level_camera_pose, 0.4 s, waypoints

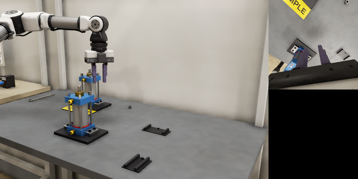R -142 246 1113, -1 100 -1, 92 1 39, 30. Base. Camera 430, 0 25 97, 100 0 0
R464561528499600499592501539030 B500500500

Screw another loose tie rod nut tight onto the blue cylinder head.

R476569545500600500544500590030
